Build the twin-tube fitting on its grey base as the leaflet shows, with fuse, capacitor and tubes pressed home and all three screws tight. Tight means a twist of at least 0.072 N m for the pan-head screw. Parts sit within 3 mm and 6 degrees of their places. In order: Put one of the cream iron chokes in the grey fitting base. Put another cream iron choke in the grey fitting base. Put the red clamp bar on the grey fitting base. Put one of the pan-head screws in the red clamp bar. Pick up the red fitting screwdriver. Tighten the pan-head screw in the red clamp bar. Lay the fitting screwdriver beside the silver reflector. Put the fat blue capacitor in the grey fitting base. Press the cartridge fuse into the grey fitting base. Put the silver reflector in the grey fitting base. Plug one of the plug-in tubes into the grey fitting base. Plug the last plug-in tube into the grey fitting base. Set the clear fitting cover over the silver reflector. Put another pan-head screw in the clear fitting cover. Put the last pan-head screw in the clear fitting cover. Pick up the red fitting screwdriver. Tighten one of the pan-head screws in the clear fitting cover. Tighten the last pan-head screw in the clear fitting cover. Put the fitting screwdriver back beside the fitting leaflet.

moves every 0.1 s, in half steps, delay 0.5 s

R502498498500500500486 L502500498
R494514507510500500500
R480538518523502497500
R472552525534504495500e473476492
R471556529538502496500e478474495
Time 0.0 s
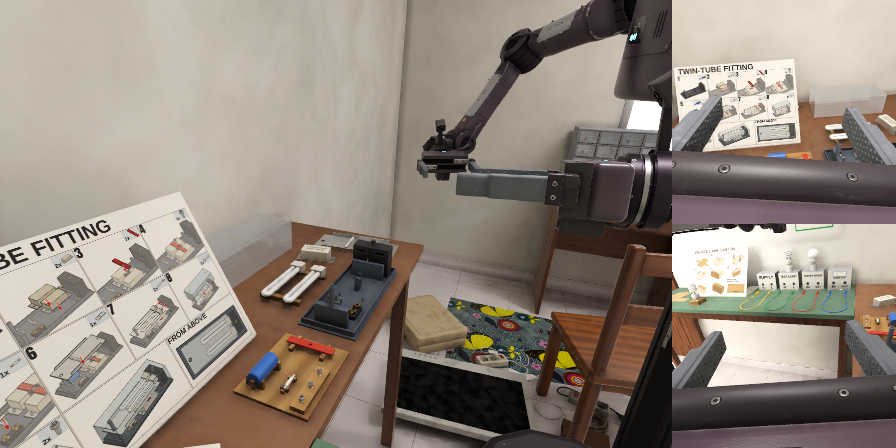C520 R568548470493507400400503507110e627476535 L535522351412507547548514587110e669513340

R471556533538502496500e475478493
R471556533538504496500e473482490
R473556531538504496500e474486488 L502498498
R471554533537504498500e472494486
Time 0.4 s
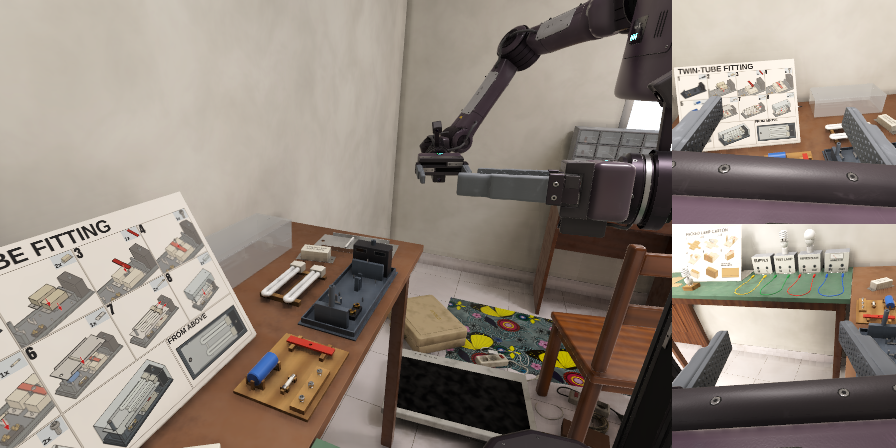C520 R564555474492522403401504509096e623473534 L536523351412507547548514587110e669513340

R471554533537504498500e473496484
R471554533537506498500e473502484
R471554533537506498500e475508483
R470552535537506498500e475512481
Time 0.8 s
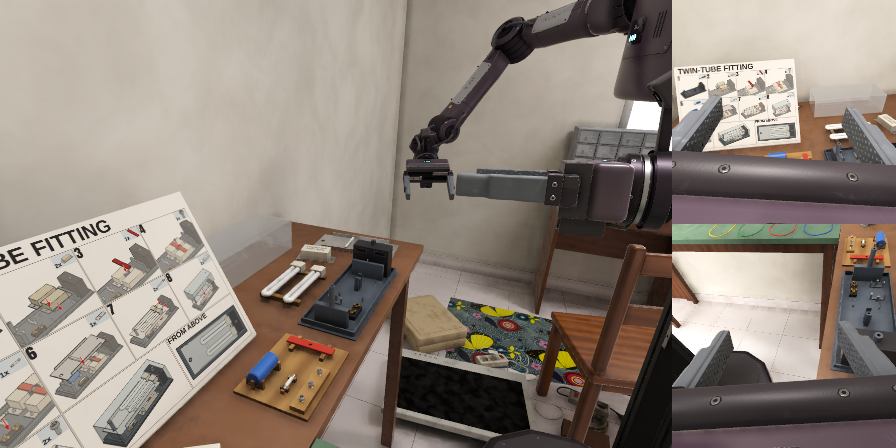C520 R558568481491548413401505513096e618469533 L535523351412507547548514587110e669513340

R470552535537506498500e474518478
R472554535535506497500e475522474
R481536525527504498500e480518479
R494514509
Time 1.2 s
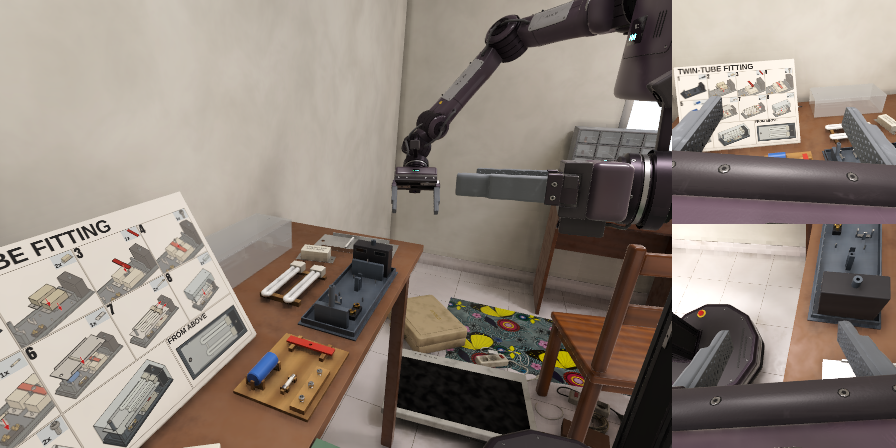C520 R551580489489570430402503518096e612470529 L535523351412507547548514587110e669513340

hold
hold
R502498500
hold
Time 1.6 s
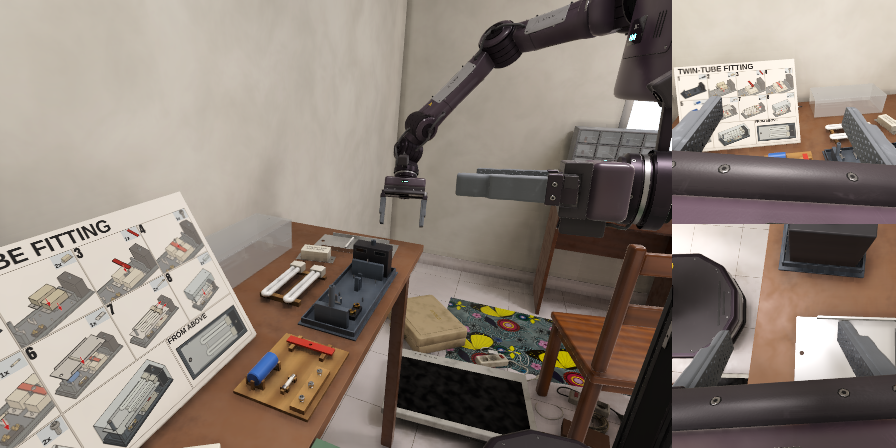C520 R545591496489586450402500522096e607474525 L535523351412507547548514587110e669513340

B501500500
B506502500
B515505500
B525508501
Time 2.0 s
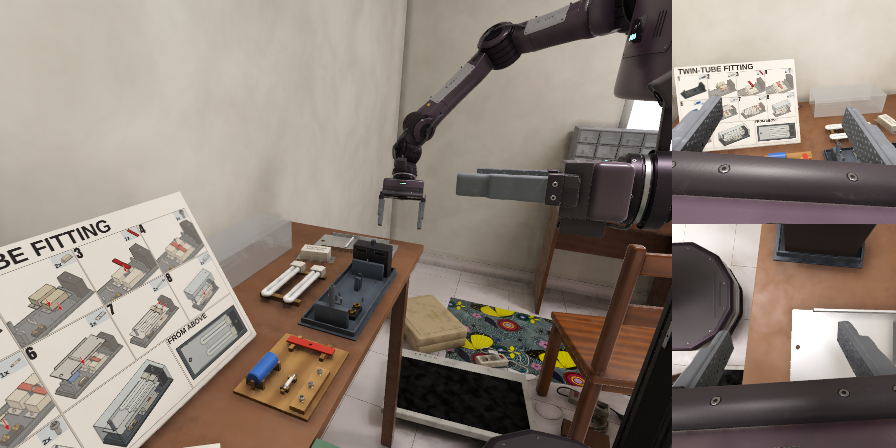C520 R545591496489586451402500522096e607474525 L536522351412507547548514587110e669513340

B534511501
B541514501
B545515501
B548516501
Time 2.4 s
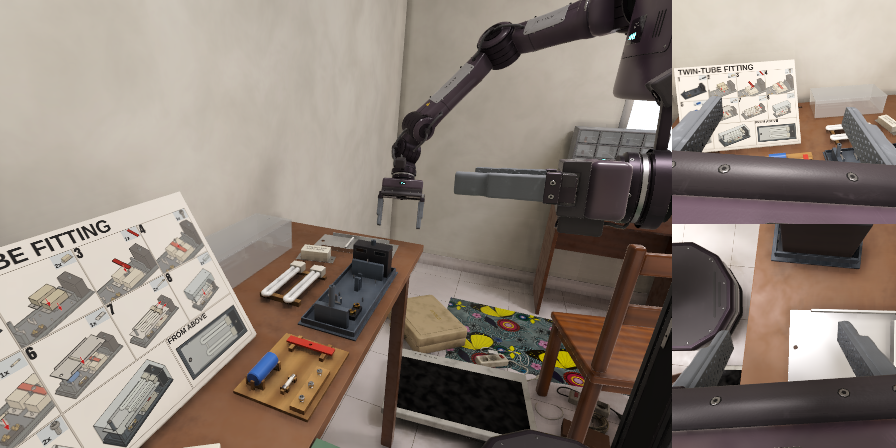C520 R542591497488586450402500522096e604474524 L534522351412507547548514587110e666513340

B549516500
B547515500
B544514501
B538513501
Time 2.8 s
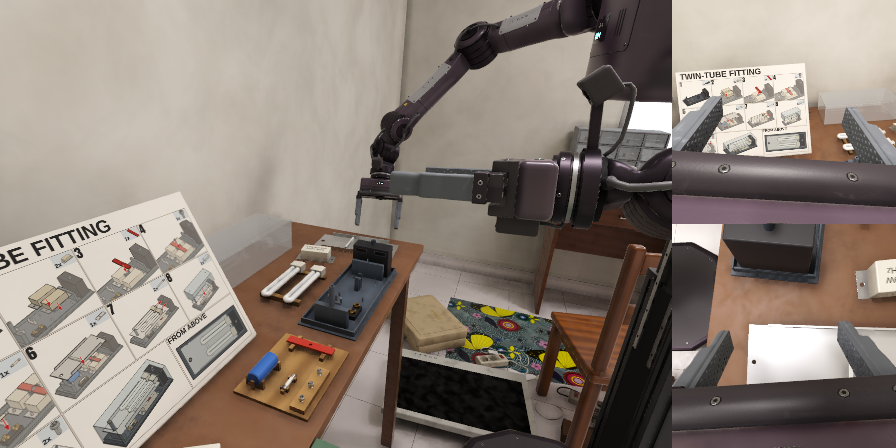C520 R526591496489586450402500522096e591474524 L517523350412507547547514587110e653513340

B531510501
B522507501
B513504500
hold
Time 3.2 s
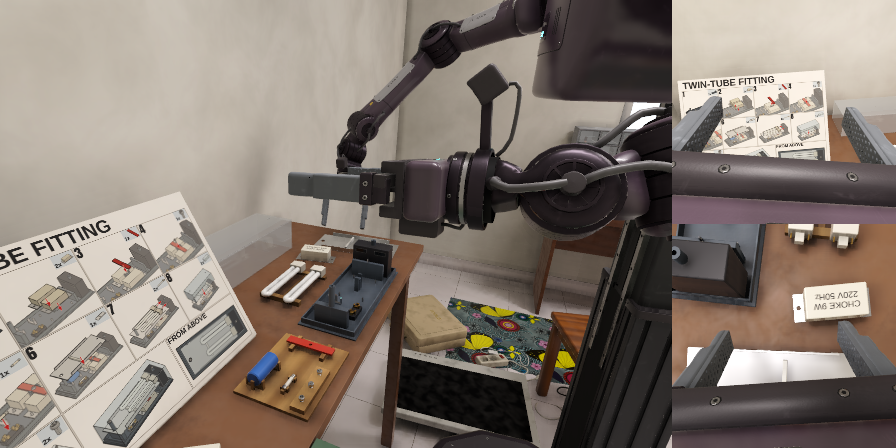C520 R500591494489586450402500522096e563474523 L492523349412507547547514587110e626513339

hold
hold
hold
hold
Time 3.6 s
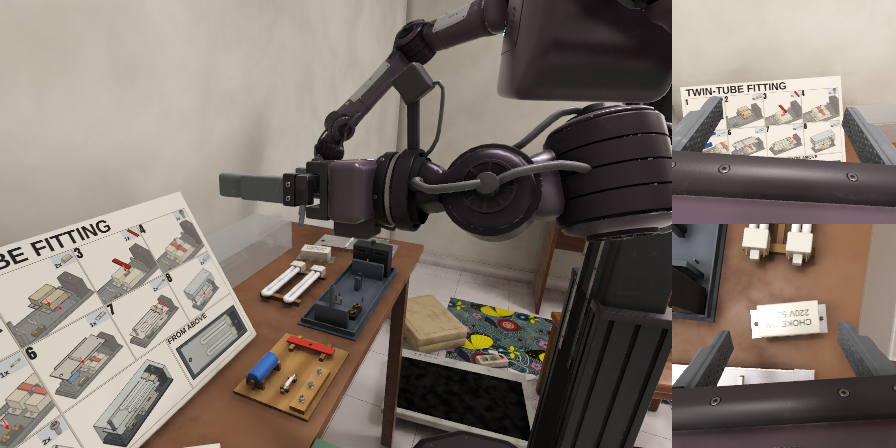C520 R489591494489586451402500521096e553474523 L481523348412507547547513587110e617513339

hold
hold
hold
hold
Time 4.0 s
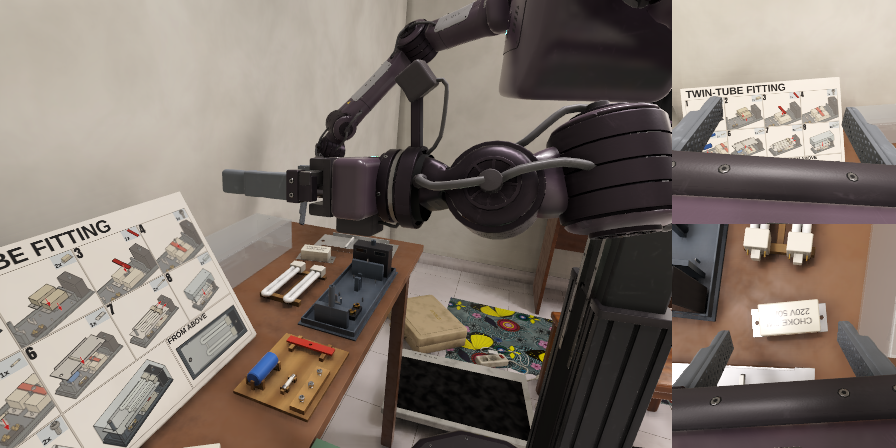C520 R490591494489586450402500522096e552474523 L482522349412507547547514587110e615513339

hold
R496522499
R492544498
R496532497
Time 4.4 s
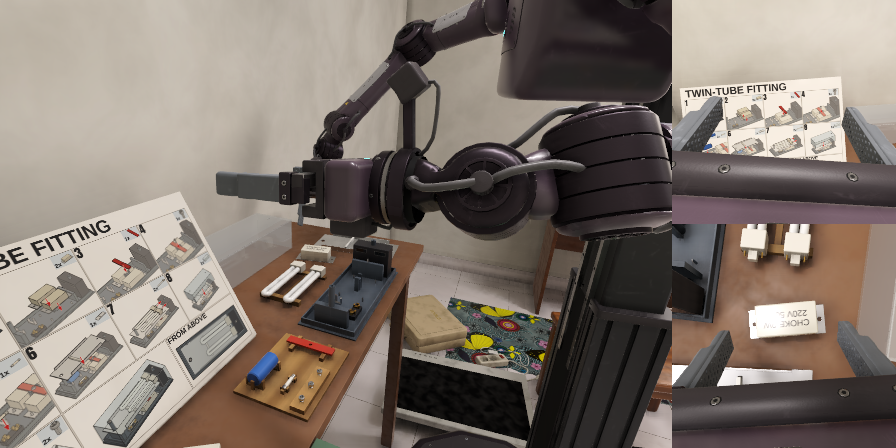C520 R489591494489586450402500521096e552474522 L481523349412507547547514587110e615513339

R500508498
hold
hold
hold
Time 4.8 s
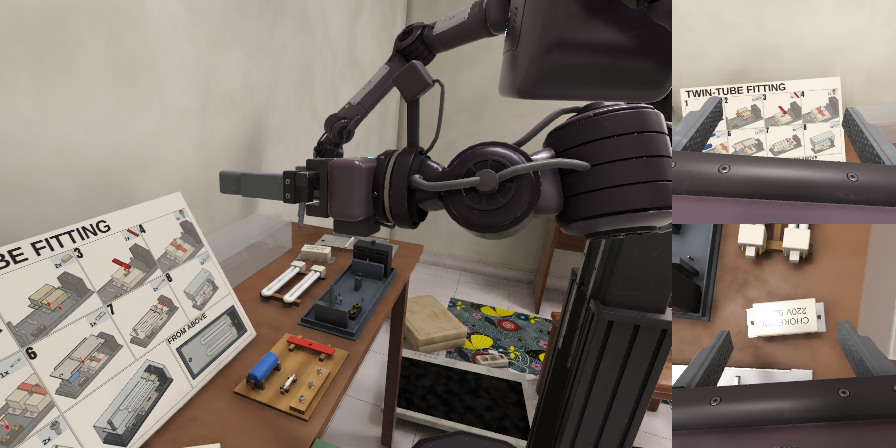C520 R489596494489586450402500521096e550478519 L481523349412507547547514587110e615513339

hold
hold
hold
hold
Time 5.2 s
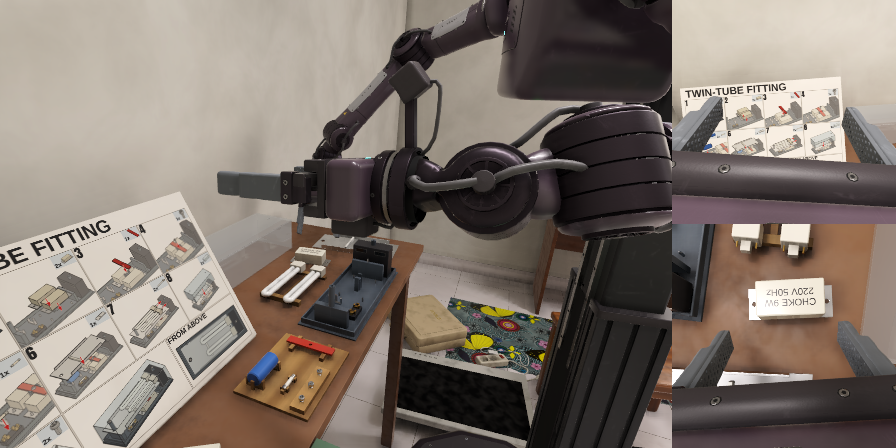C520 R489598494489586450402500521096e550479519 L481523349412507547547514587110e615513339

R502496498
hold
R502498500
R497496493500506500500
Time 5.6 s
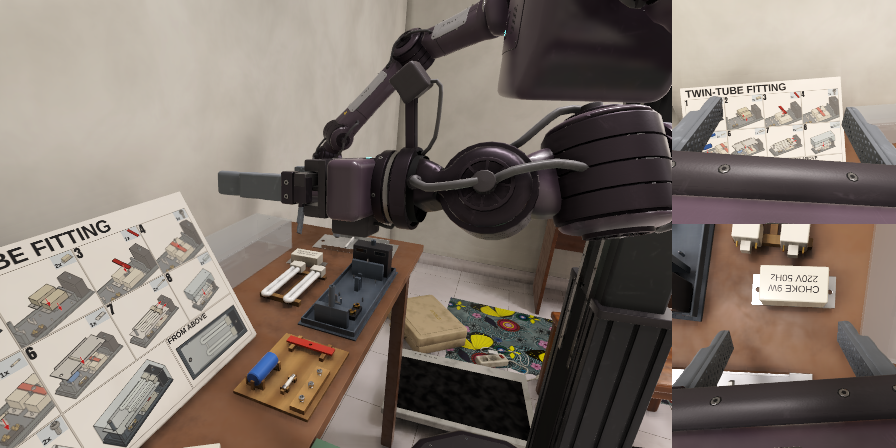C520 R489598494489586450402500521096e550479519 L481523349412507547547514587110e615513339

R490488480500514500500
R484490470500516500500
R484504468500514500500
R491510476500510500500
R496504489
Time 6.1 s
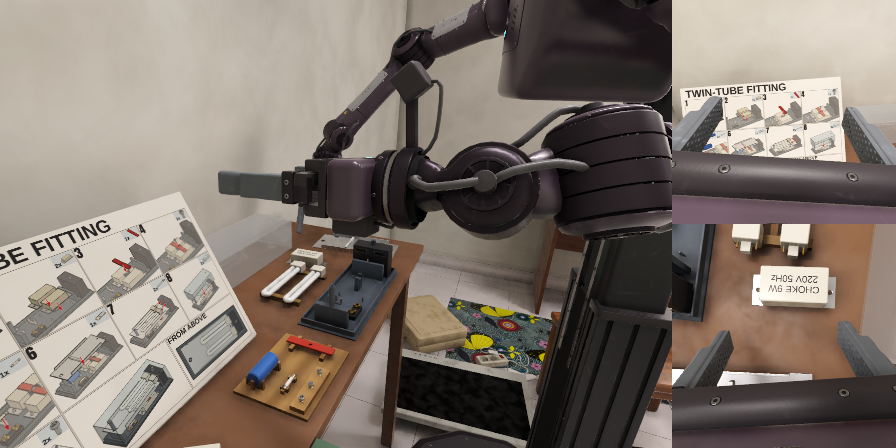C520 R488597494489586451402500522096e550479519 L481523349412507547547514587110e615513339

hold
hold
hold
hold
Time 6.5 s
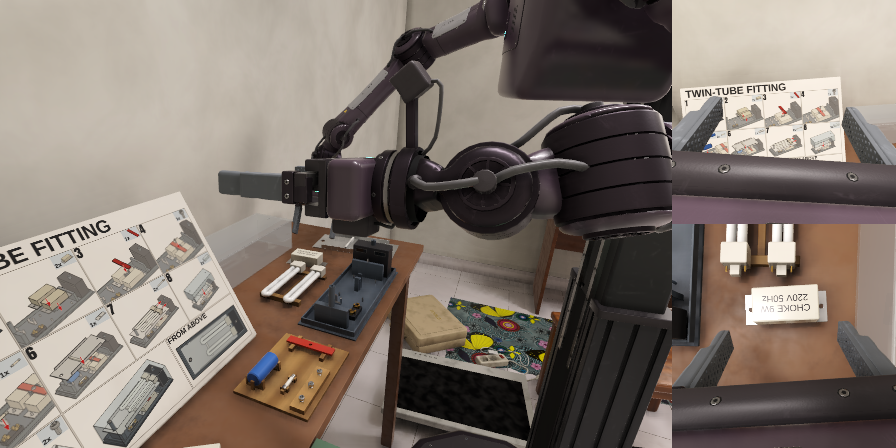C520 R485597488484586452406500533096e550480519 L481523349412507547547514587110e615513339

R499514487
R495530476
R494536472
R493534476502502502500
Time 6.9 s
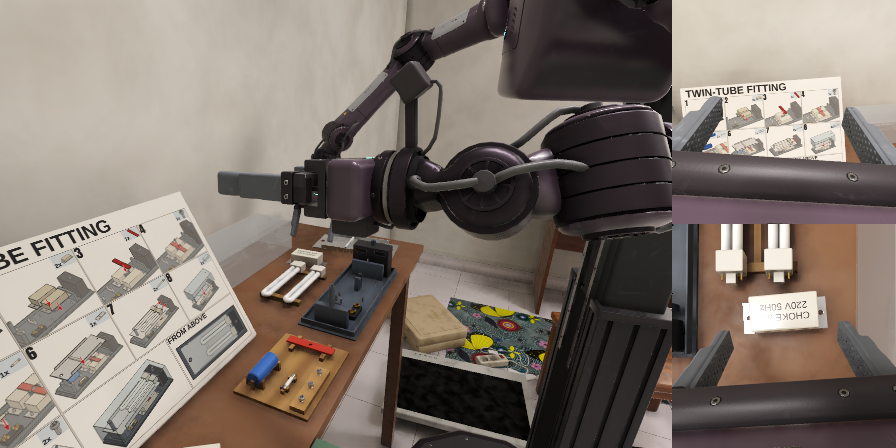C520 R485597487483586452406500534096e550480519 L481523349412507547547514587110e615513339

R494530480
R497522485
R500512492
hold
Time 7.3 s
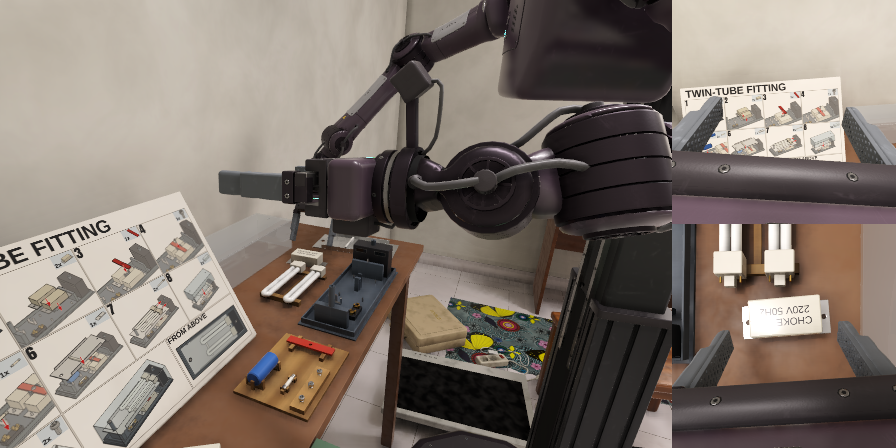C520 R483602484483586452406500534096e548485514 L481523349412507547547514587110e615513339

hold
R502498500500500500470
hold
hold
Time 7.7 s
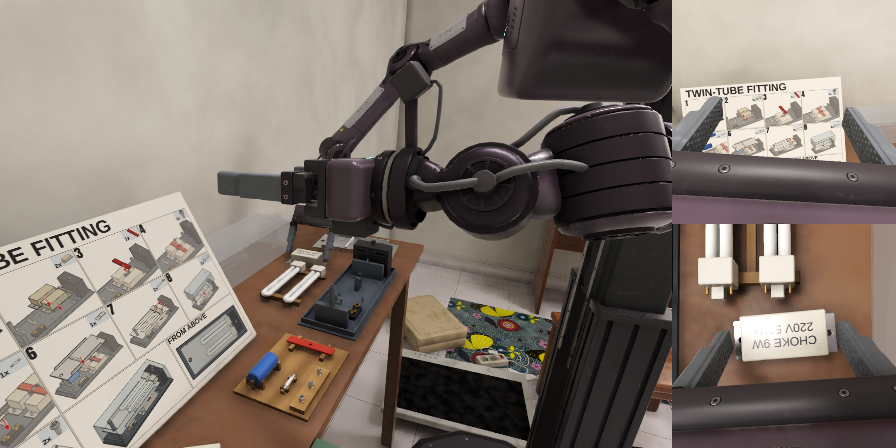C520 R482608480482586453406500534096e547490510 L481523349412507547547514587110e615513339

hold
hold
hold
hold
hold
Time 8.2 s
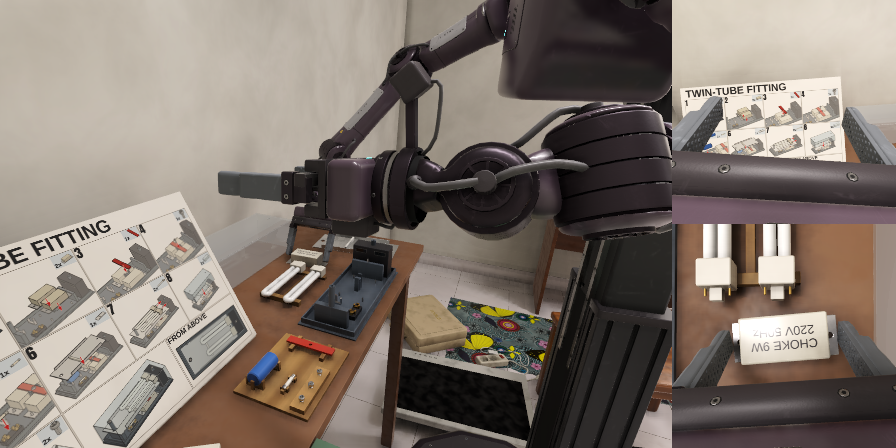C520 R482608480482586453406499534095e547490510 L481523349412507547547514587110e615513339

R508478493500506498500
R513458488503514496500
R513458484505522495500
R518472481508530491500
R519480477508534491500
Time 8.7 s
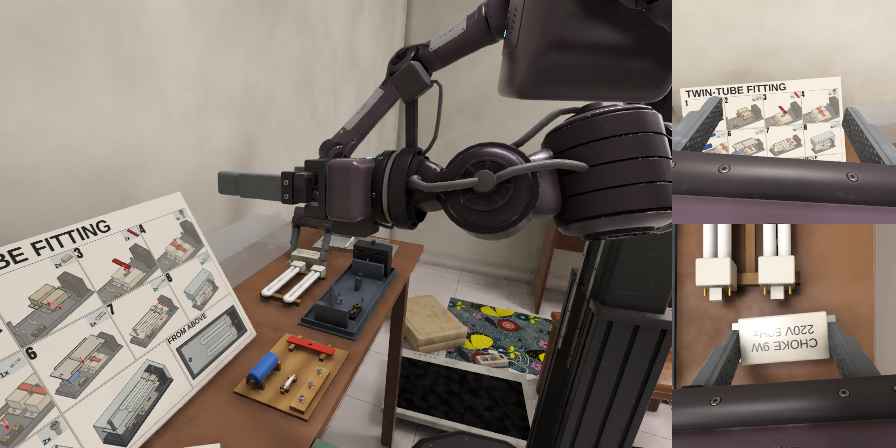C520 R482608480482586453406499534076e547490510 L481523349412507547547514587110e615513339

R517482477508534493500
R519486477505536495500
R519488477505536495500
R521490478505536495500
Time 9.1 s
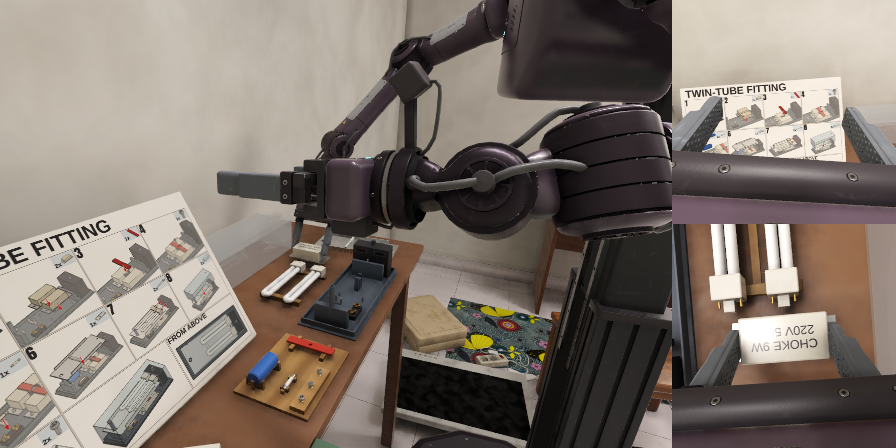C520 R484602477480589458412502547076e550483517 L481523349412507547547514587110e615513339

R519488475505536497500
R521490476506536499500
R521490476504536501500
R521492476504536501500
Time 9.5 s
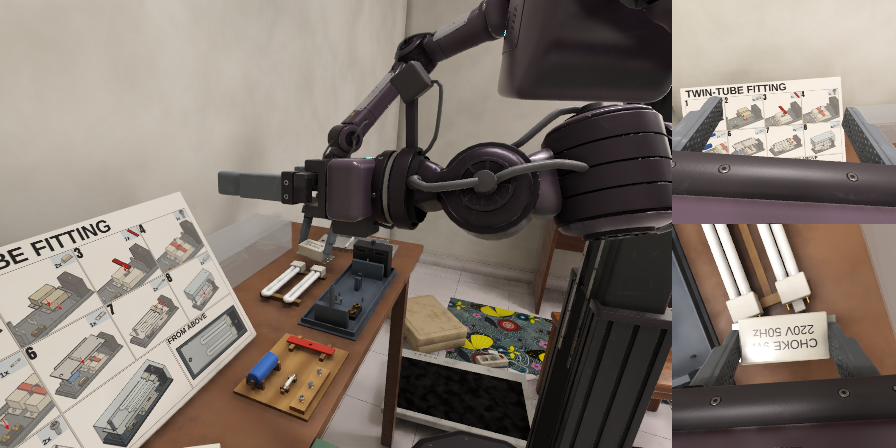C520 R488599472474592470428503569076e554482521 L481523349412507547547514587110e615513339

R519490475504536501500
R521490476504536503500
R521490478501536504500
R521492476501536504500
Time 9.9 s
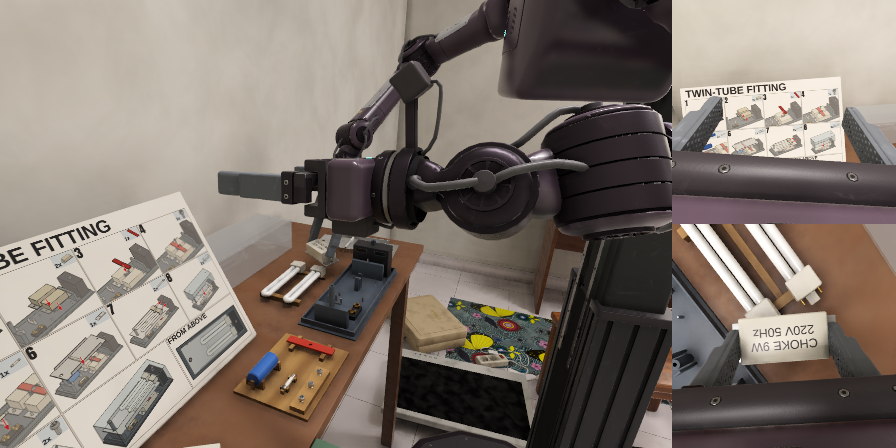C520 R492597468470593480447501585076e555484521 L481523349412507547547514587110e615513339

R519490475503536507500
R521490476502536509500
R521492478500534508500
R521494476500534508500
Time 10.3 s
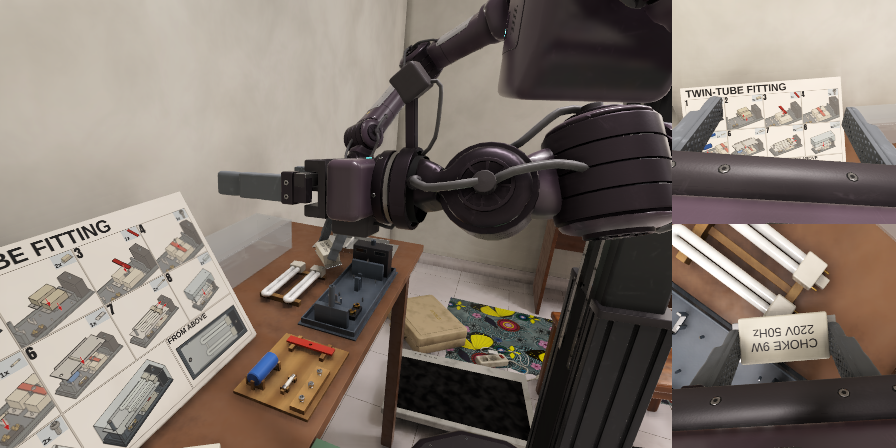C520 R496596463465593492473498596076e556487520 L481523349412507547547514587110e615513339

R521494476500536510500
R521496476499536512500
R521500476499532512500
R521514480500524510500
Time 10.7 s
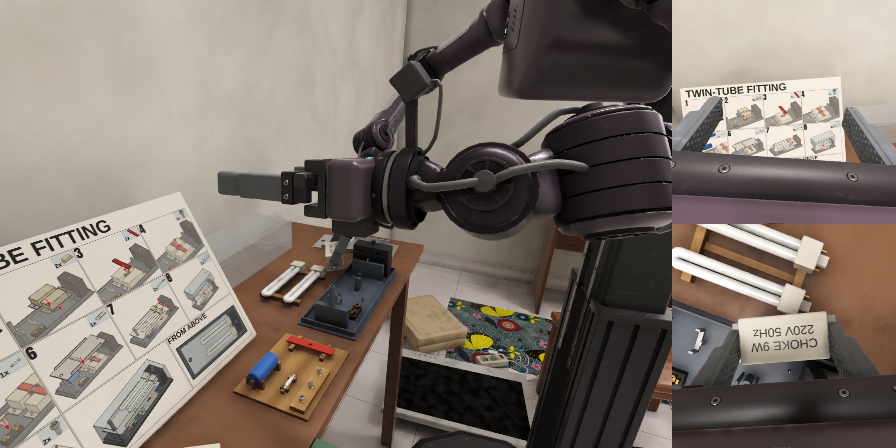C520 R500594458460591504501496600076e556492517 L481523349412507547547514587110e615513339

R515522485499514506500
R509516494500506502500
hold
R502498500
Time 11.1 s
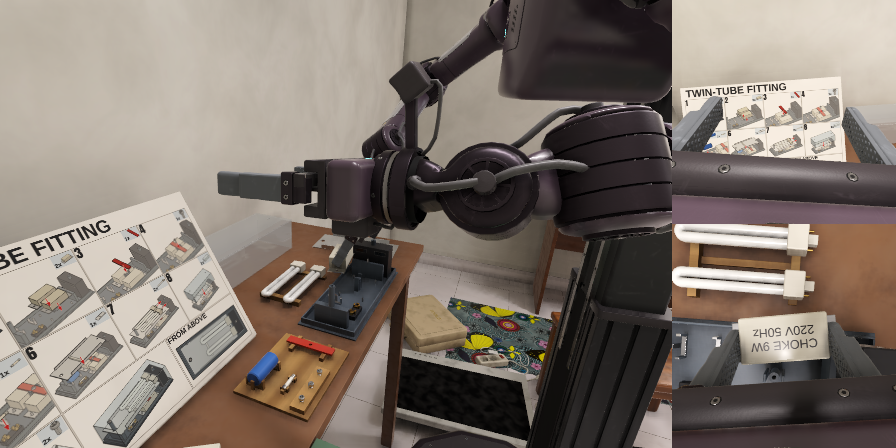C520 R505594452455588517532498595076e559502511 L481523348412507547547514587110e615513339

hold
R502498500
R504500503498500502500
R504506503
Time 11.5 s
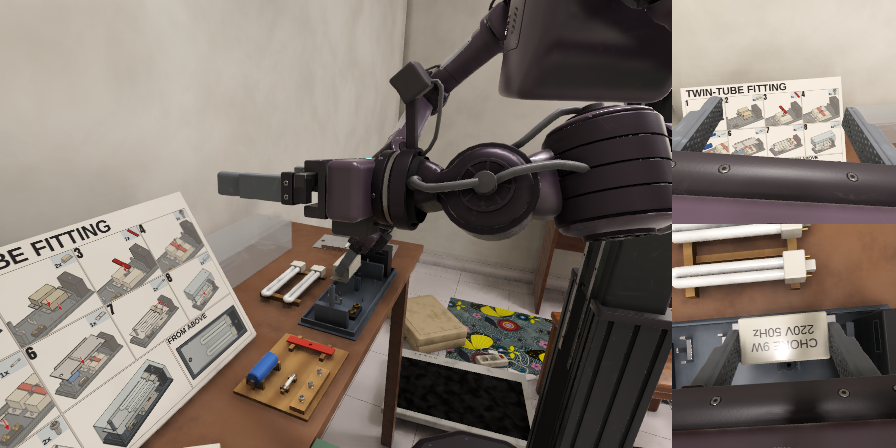C520 R507597449454586521541499591076e558505508 L481523348412507547547514587110e615513339

R504522503
R504536501
R502530498
R502518498
R504512501
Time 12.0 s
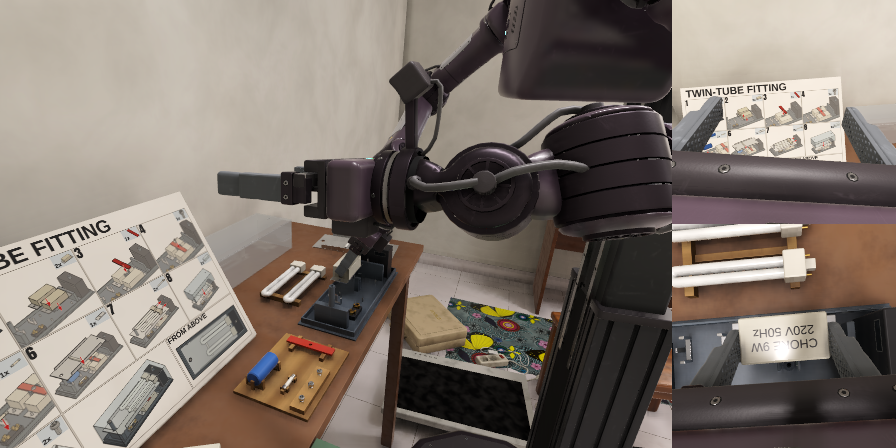C520 R507598449454586520541500591076e558504509 L481523348412507547547514587110e615513339

R504510501
R502506500
R502500500
hold
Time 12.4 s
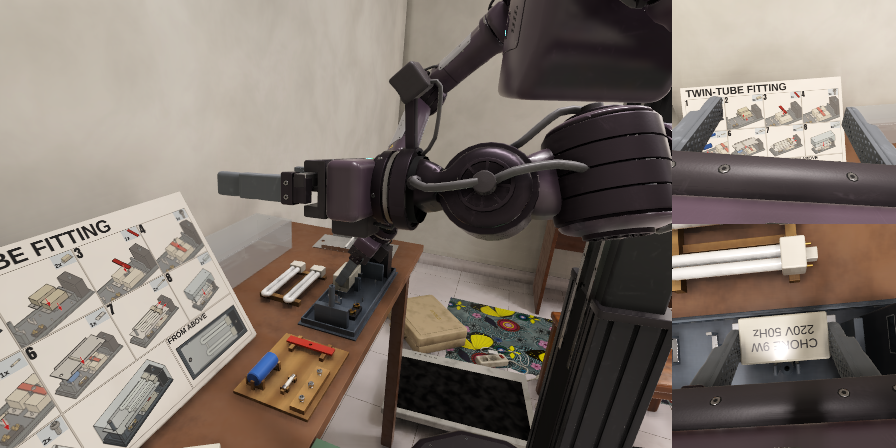C520 R507605449454586520541500591076e556505506 L481523348412507547547514587110e615513339

hold
hold
hold
hold
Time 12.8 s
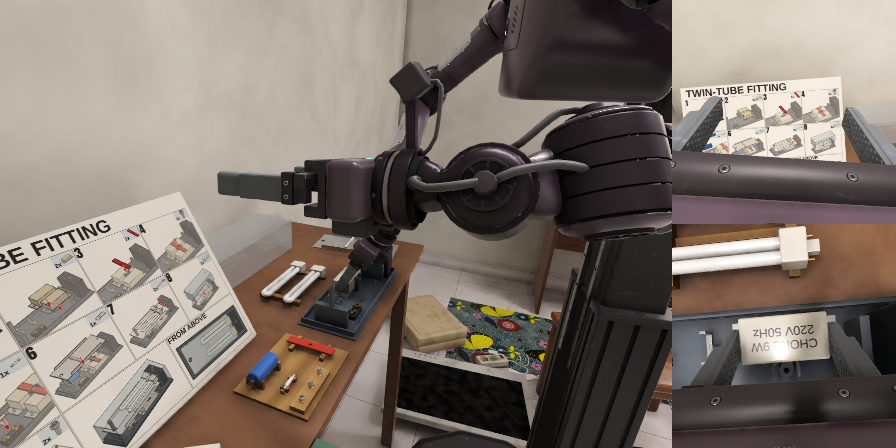C520 R507607449454586520541500591076e555505505 L481523348412507547547514587110e615513339

R504498503
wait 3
R502498500500500502514
R502498500500500502508
R502498500500500500500
hold
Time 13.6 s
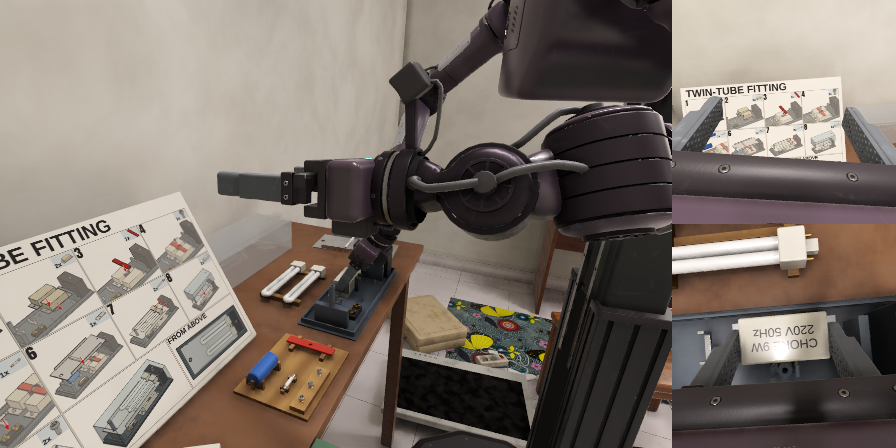C520 R507607449454586520541500591076e555505505 L481523348412507547547514587110e615513339

hold
hold
hold
hold
R515468499500498500500 L496514499505498487486
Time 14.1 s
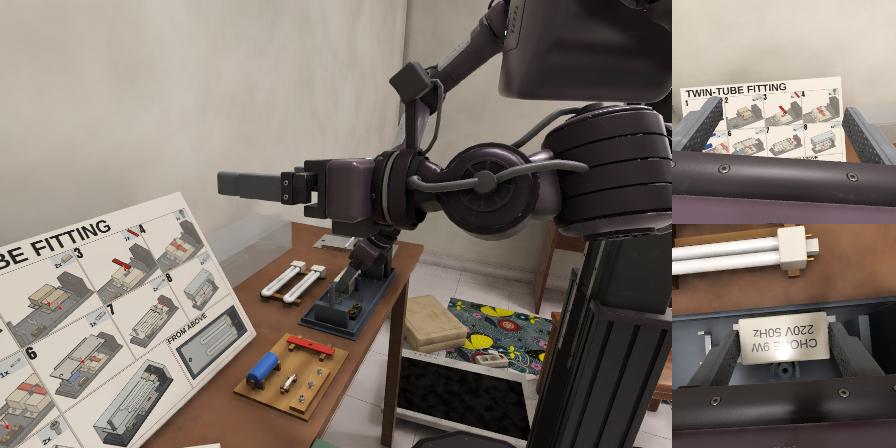C520 R507607449453586520541501591086e555505505 L481523348412507547547514587110e615513339

R529436500500494498500 L490528498512494472500
R529414510499490496500 L488532498513492468500
R527408528499486496500e534464560 L488534499513490468500
R532420554501482496500 L490534500513490468500
R538440573501482496500 L490534498513488468500
R545460587499482494500 L488534498513486468500
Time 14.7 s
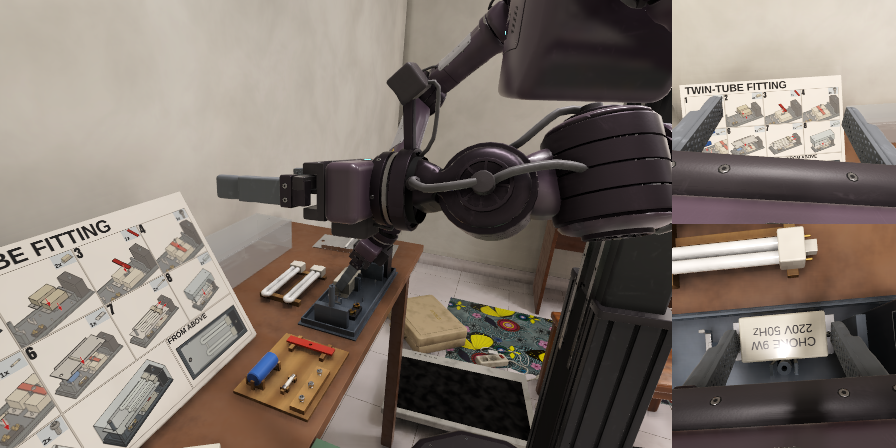C520 R510602449453586519539500592084e557503509 L480525348412512546547508588110e614514337

R550476592499484494500 L488532498512486470500
R550484594499484496500 L491534496510484470500
R550488592498482498500e617436547 L491532496510482470500
R551488590498482498500e628448531 L491532496510482471500
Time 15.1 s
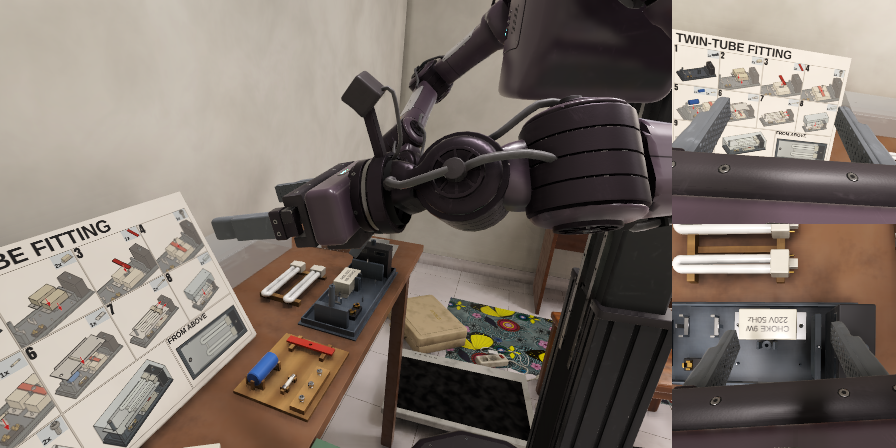C520 R515586455454588515530500595084e563496520 L477532348414527542541490591096e611515335

R549488590500484498500 L489532494510482471500
R540490580500484498500 L489534494510480471500
R534492564498486498500 L487534493510478473500e461518500
R521496535 L487534495508478473500e460518504
